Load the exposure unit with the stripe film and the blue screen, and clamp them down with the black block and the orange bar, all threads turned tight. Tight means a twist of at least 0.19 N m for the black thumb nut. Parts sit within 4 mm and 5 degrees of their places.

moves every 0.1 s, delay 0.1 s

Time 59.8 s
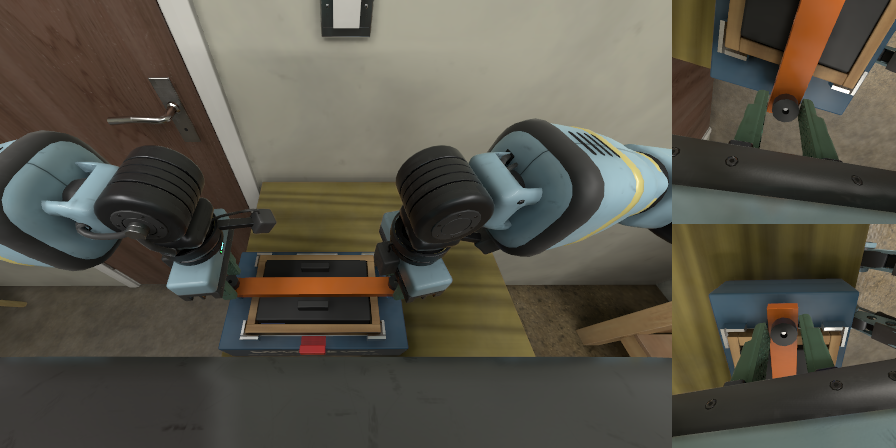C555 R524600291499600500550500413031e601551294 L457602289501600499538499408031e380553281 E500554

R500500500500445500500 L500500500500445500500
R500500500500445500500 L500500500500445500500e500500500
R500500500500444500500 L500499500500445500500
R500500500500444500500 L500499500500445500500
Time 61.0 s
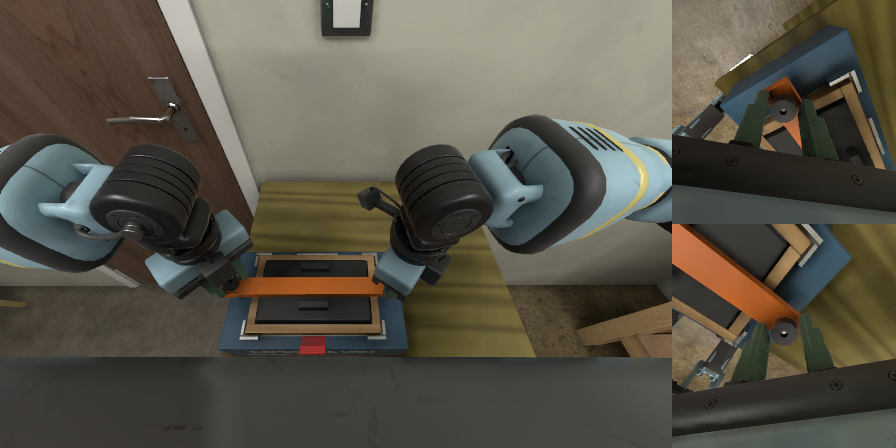C555 R524600291499600500550500586031e601549294 L457602289501600499562500579031e380556281 E500554

R500500500500489500500 L500500500500488500500
R500500500500495500500
hold
L500500500500500500500
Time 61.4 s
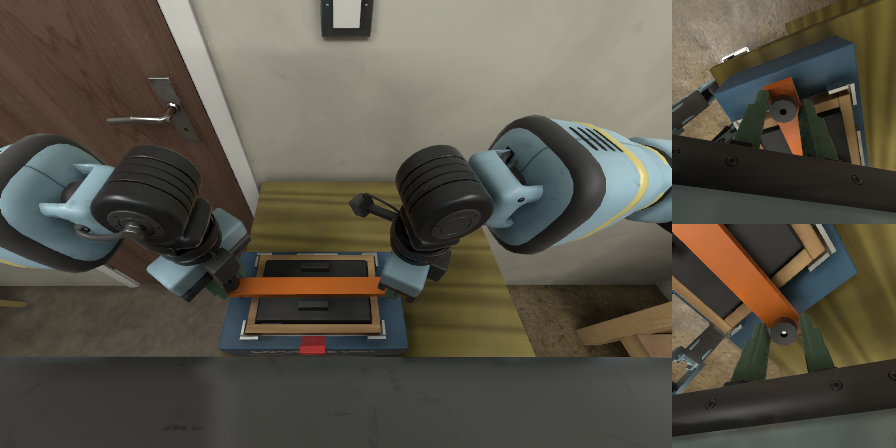C555 R524600291499600500544500590031e601549294 L457602289501600499556500583031e380556281 E500554

R500500500500500500469 L500500500500500500469
hold
hold
hold
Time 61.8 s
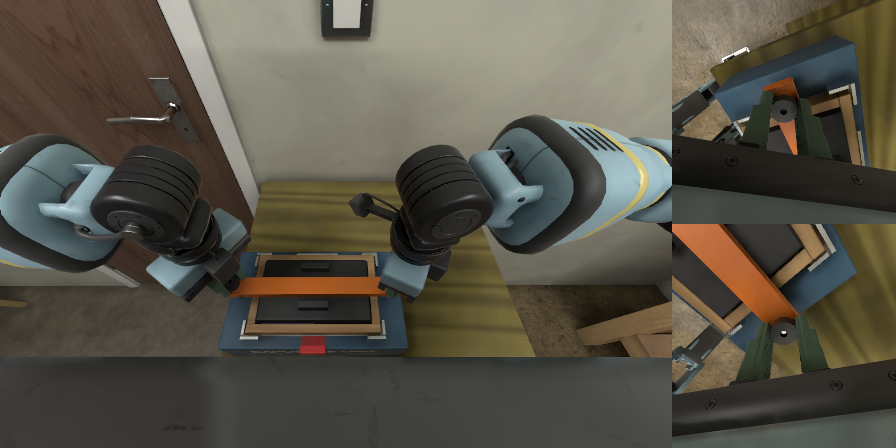C555 R524600291499600500544500590024e601549294 L457602289501600499556500583023e380556281 E500554

R500500500500512500500 L500500500500512500500
R500500500500533500500e500498500 L500500500500533500500
R500500500500548500500 L500500500500548500500
R500500500500553500500 L500500500500552500500
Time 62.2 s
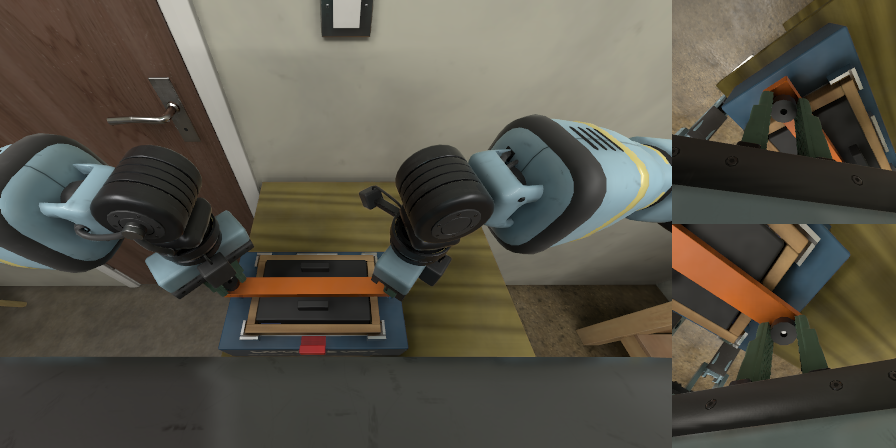C555 R524600291499600500582501557024e601549294 L457602289501600499589500545023e380556281 E500554

R500500500500554500500 L500500500500553500500
R500500500500553500500e500500500 L500500500500554500500e500495501
R500500501500553500500 L500500500500553500500
R500500501500553500500 L499500500500553500500
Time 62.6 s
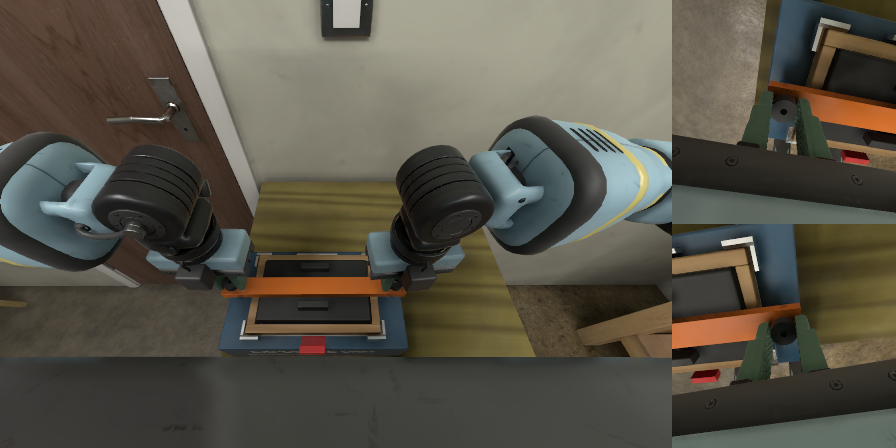C555 R523600291499600500598501481024e601549294 L457602289501600499595499468023e380554281 E500554

R500500501500553500500 L499500500500553500500
R500500500500554500500 L499500500500554500500
R500500500500554500500e501500500 L499500500500554500500e499496500
R501500500500553500500 L499500500500553500500
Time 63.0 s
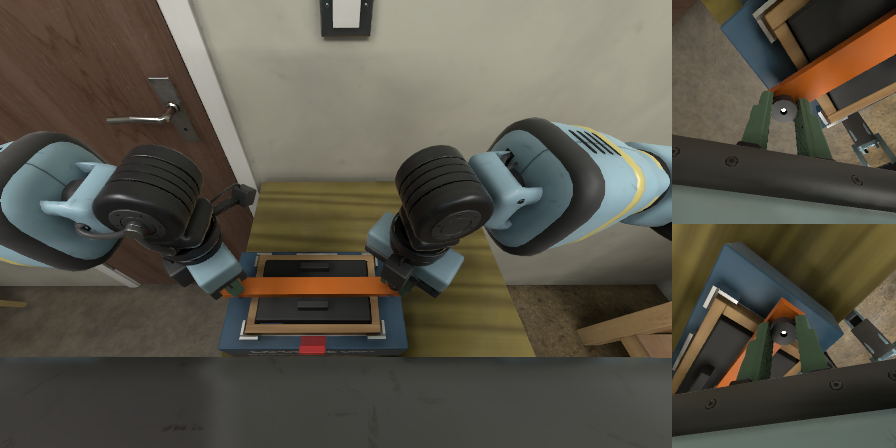C555 R523600291499600500563501422024e601550294 L458602289501600499552498415023e380554281 E500554

R501500500500554500500 L498500501501553500500
R501500500500553500500 L498500501501553500500
R501500500500553500500e500501500 L498500501500553500500e499496499
R501500500500553500500 L498500501501553501500
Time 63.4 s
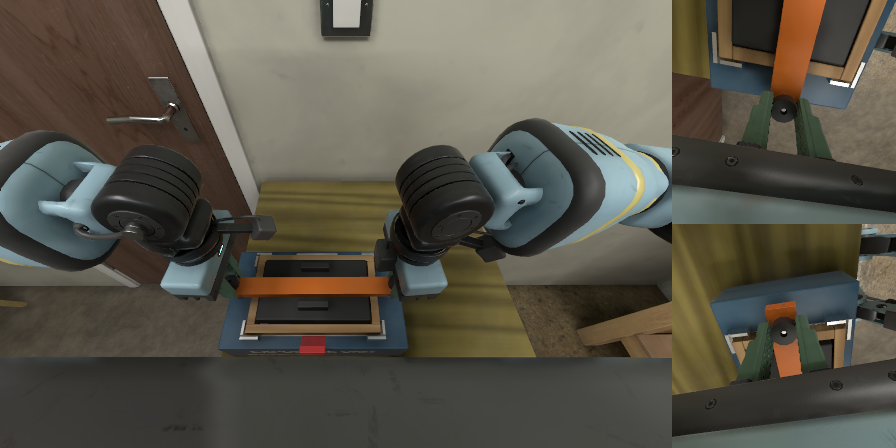C555 R523600291499600501479500402024e601551294 L458602289501600499466499406023e380553282 E500554

R501500500500553500500 L498500502501553500500
R501500500500554500500e500501499 L498500502500553500500
R500500500500554500500 L498500502501553500500
R500500500500553500500 L499500502501553500500
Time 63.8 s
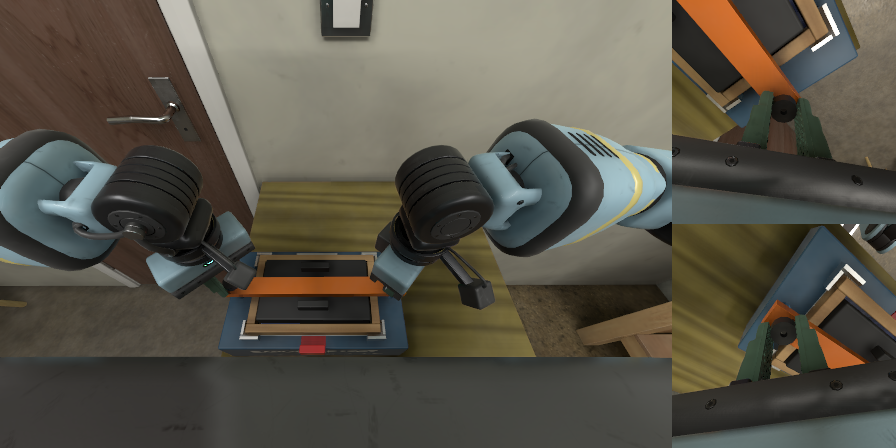C555 R523601291499600501421500439024e601553294 L457602289501600498413500450023e380553281 E500554

R500500500500553500500 L499500502501553500500e499496500
R500501500500553500500e501501500 L499500502501553500500
R500501500500553500500 L499500502501553500500
R500501500500553500500 L499500503501553500500
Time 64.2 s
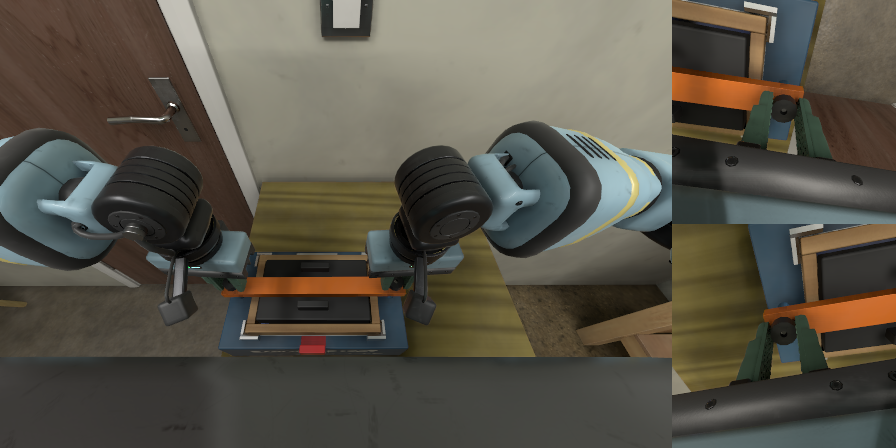C555 R523601291500600501401500513024e601553294 L457602289501600498404501527023e380551282 E500554

R500501500500553500500 L500500502501553500500
R500501500500553500500e500502500 L500500502501553499500
R500501500500542500500 L500500502501542499500
R500501500500520500500 L500500502500520500500
